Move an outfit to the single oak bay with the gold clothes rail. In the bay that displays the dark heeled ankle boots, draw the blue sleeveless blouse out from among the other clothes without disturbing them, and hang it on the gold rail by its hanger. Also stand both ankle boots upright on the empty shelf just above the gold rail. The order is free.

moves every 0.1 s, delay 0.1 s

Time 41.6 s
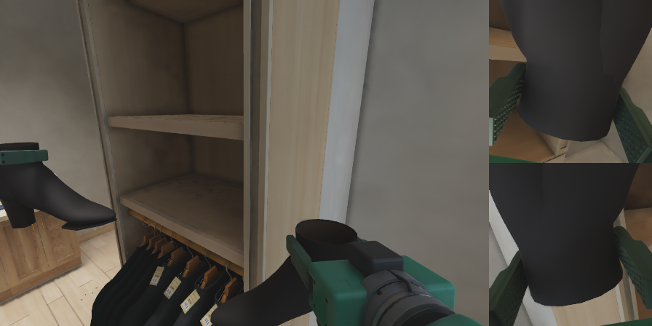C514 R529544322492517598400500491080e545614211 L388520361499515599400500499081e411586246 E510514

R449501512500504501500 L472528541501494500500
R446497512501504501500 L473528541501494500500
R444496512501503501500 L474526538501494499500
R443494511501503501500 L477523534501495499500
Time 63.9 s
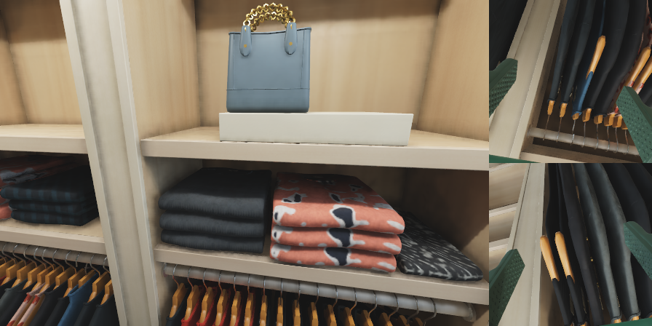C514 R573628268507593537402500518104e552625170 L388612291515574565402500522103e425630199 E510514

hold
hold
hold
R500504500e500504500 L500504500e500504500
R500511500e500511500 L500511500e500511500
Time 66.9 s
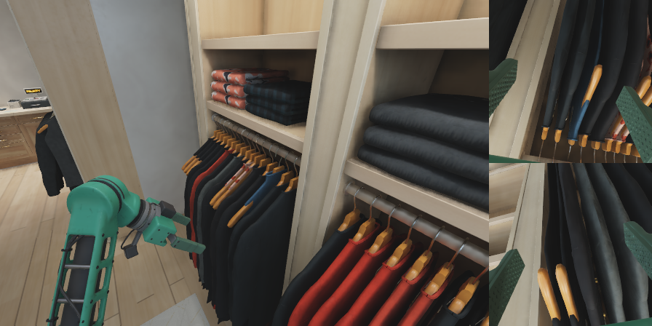C528 R581623205532593520446500584104e495619153 L471607356558574534449500586103e429624266 E557528

hold
hold
hold
L505499507500500501460
L511497515499500501460
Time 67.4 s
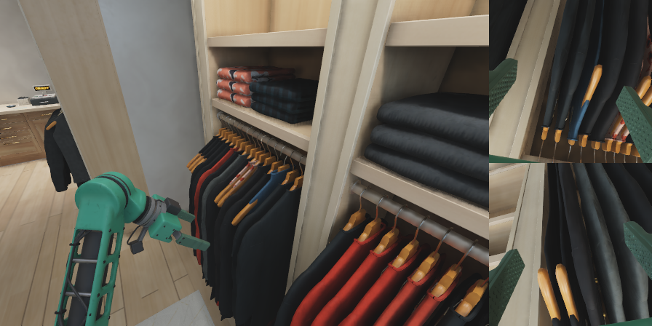C528 R581622204532593520447500585104e494619153 L473607357558574533450500587103e430624267 E557529

L520495527499499502460
L526494536498499503500
L531493543498498504500
L534492547498498504460
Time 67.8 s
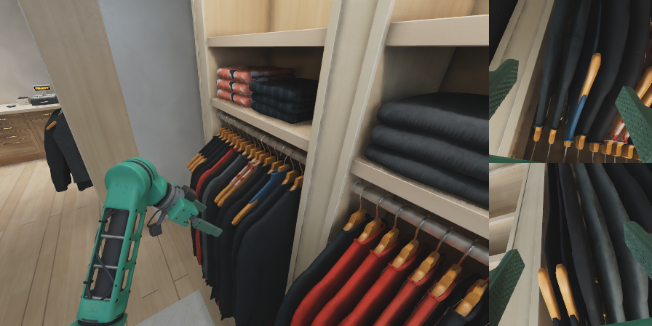C528 R581622204532593520447500585104e494619153 L483605370554578531450500586094e435618281 E557529

L535493547499498503460
L535495545499498503460
L535499541499498503460
L536503538499499502468
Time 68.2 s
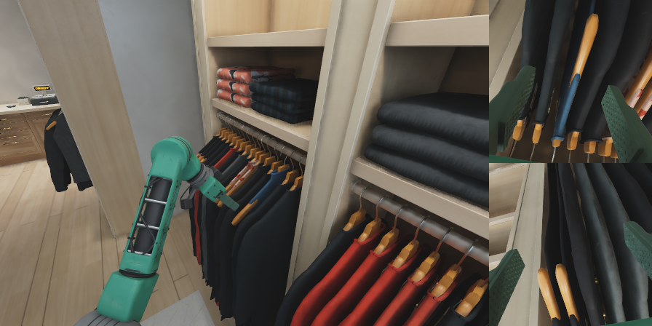C528 R581622204532593520447500585104e494619153 L495603386550581530448500585063e441611294 E557529

L534508532e519488523
L532512526e516493517
L525511517501499500500e512497510
L516508511e508498506
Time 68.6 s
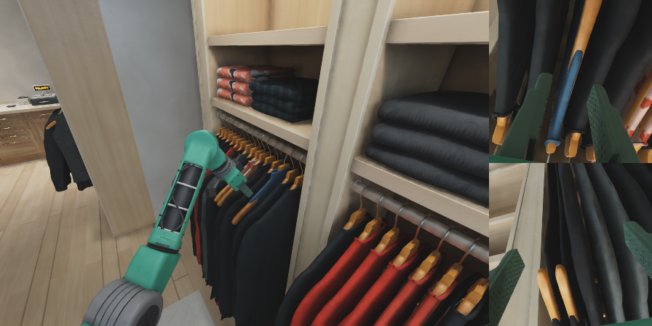C528 R581621204532593520447500585104e495619153 L509605398549582529448501585036e448604304 E557529

L508505506
hold
L500500500
hold
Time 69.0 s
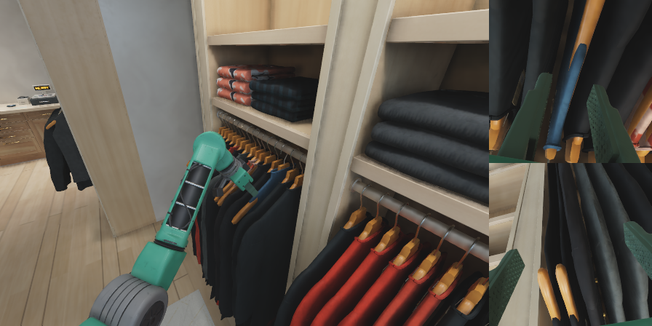C528 R581621204532593520447500585104e495619154 L512606400549582530447500585036e450603305 E557529

hold
L500501501500500500493
L502503502
L503505502
L503505502
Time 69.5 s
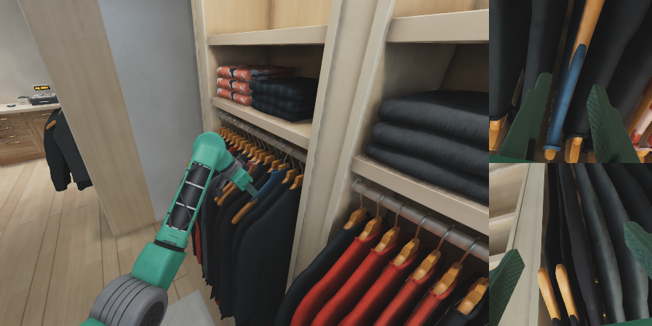C528 R581621204532593520447500585104e495619154 L512606400549582530447500585036e450603305 E557529

L503505502
L503505502
L503505502
L503505502
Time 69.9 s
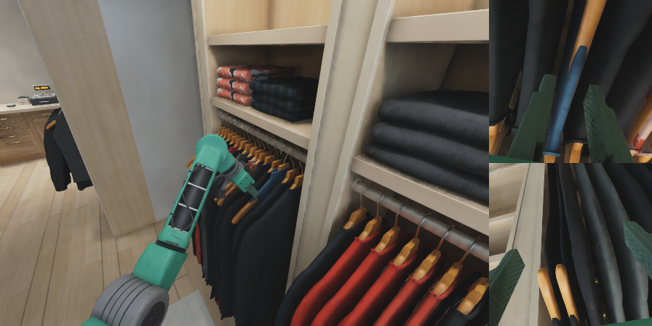C528 R581621204532593520447500585104e495619154 L513608401549582530447500585029e451603306 E557529

L503505502
L503506502
L503506502
L503505502
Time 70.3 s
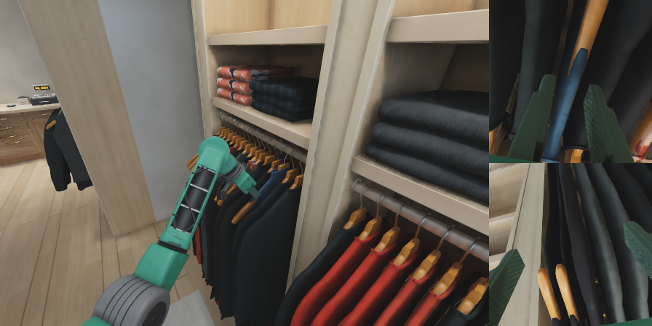C528 R581621204532593520447500585104e495619154 L514610402549582530447500585029e451604306 E557529

L503505502
L503505502
L503505501
L503504502
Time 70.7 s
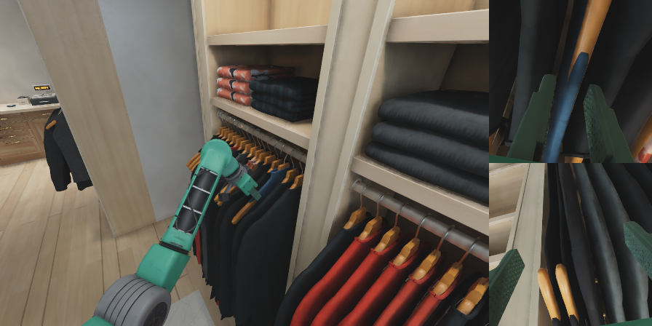C528 R581621204532593520447500585104e495619154 L515613403549582530447500585029e452604306 E557529

L503505502
L503505502
L503505501
L503505502
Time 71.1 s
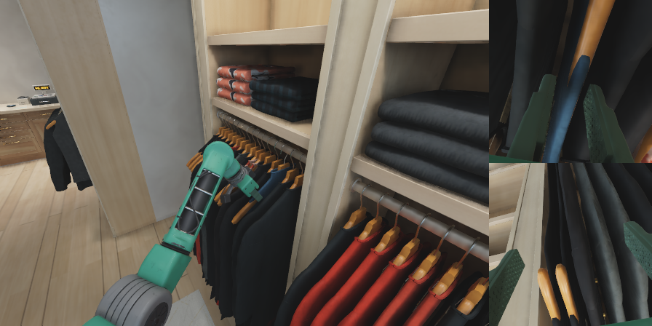C528 R581621204532593520447500585104e495619154 L517615403549582530447500585029e452604306 E557529

L503505502
L503505502
L503505502
L503505502
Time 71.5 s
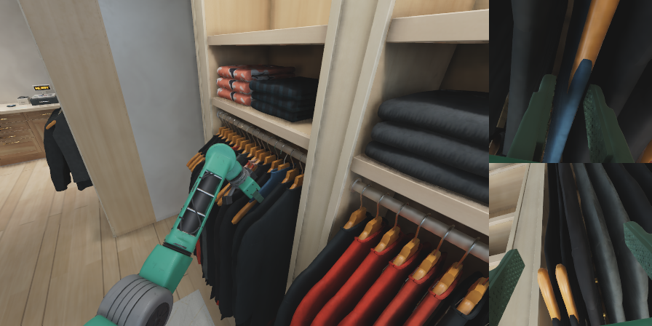C528 R581621204532593520447500585104e495619154 L518617404549582530447500585029e453604306 E557529

L502504502
L502504501
hold
hold
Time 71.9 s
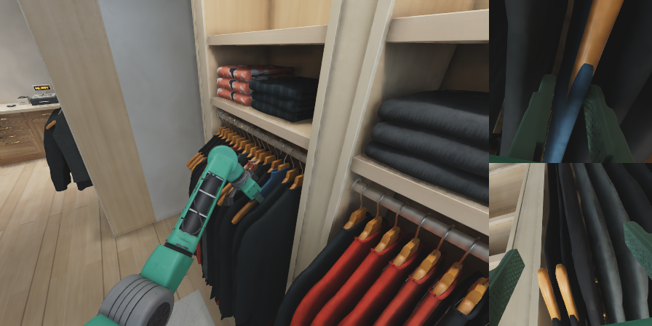C528 R581621204532593520447500585104e495619154 L519618405549582530447500585029e453605306 E557529

hold
L500500500500500500471
hold
hold
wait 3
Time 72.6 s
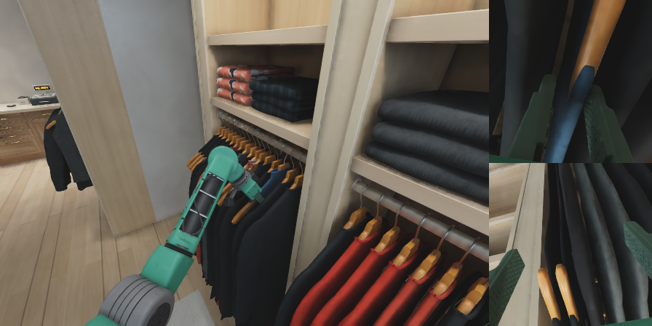C528 R581621204532593520447500585104e495619154 L519619405549582530447500585023e453605306 E557529

hold
hold
hold
hold
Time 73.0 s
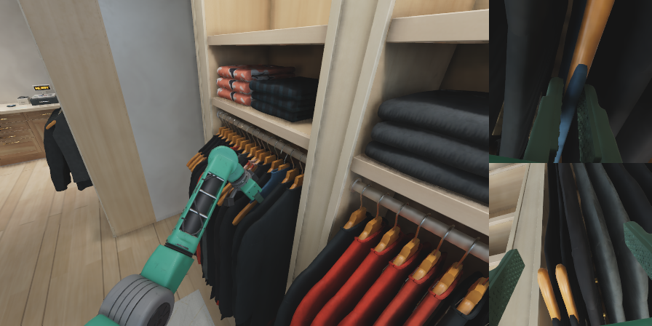C528 R581621204532593520447500585104e495619154 L519619405549582530447500585016e453605306 E557529

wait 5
L501499500
hold
hold
L498496499500501502500
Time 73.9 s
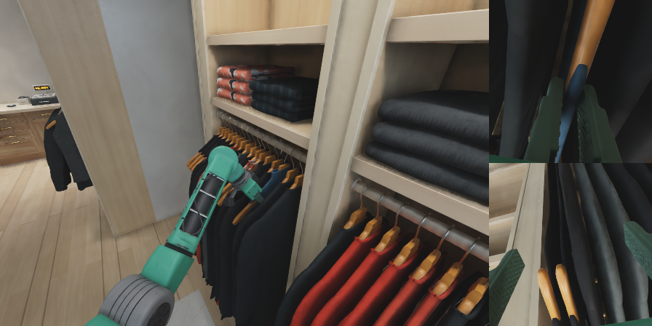C528 R581621204532593520447500585104e495619154 L519619405549582530447501585015e453605306 E557529

L494493497498501504500
L489487494496500508500
L486482492494500510500
L482476490493500513500
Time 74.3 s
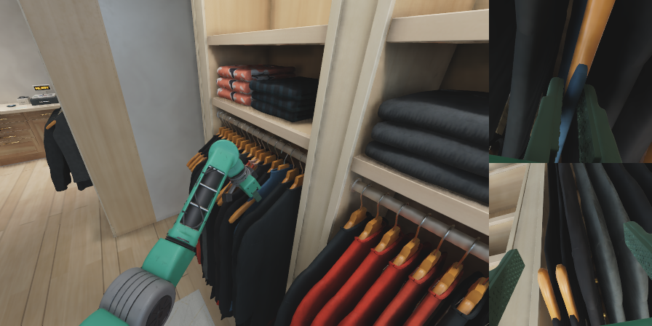C528 R581621204532593520447500585104e495619154 L515615402540589524447501585015e455598309 E557529

L481474490493500513500
L485475492495500511500
L491478495497500508500
L498482500
